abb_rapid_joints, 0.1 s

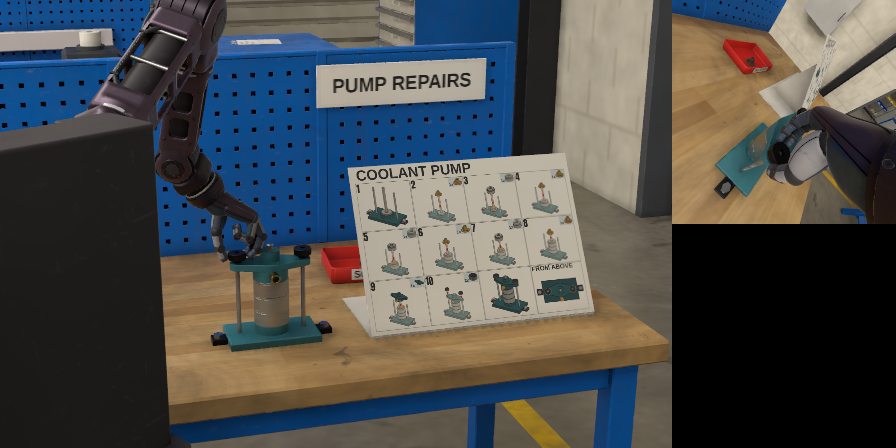R joints -20 133 -41 115 77 -46 145, 249 -549 157, -1 0 -100, -35 -94 0, 31, tips 12 17 104, 20 60 105, 4 61 105, -8 33 49, -18 33 44. Torso joints 677. Base. Camera -1015 494 712, 67 -68 -30, -71 -70 0
MoveAbsJ [-19.5,132.7,-41.4,114.7,76.9,-46.0,144.9], vmax, fine, tool0;
g_MoveTo 31.0;
Set_thumb [11.5,16.8,104.2];
Set_index [19.8,60.0,105.2];
Set_middle [4.2,60.7,104.9];
Set_ring [-8.0,33.0,49.0];
Set_little [-18.2,32.9,44.4];
Set_torso [676.7];
Set_base [0.0,0.0,0.0];

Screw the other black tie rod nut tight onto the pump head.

MoveAbsJ [-7.8,131.0,-53.4,121.0,45.8,-36.4,140.8], vmax, fine, tool0;
g_MoveTo 32.0;
Set_thumb [12.5,16.2,104.2];
Set_index [19.8,60.1,105.2];
Set_middle [5.2,60.8,104.9];
Set_ring [-8.0,34.0,53.0];
Set_little [-18.4,33.0,47.2];
Set_base [0.1,0.1,0.0];
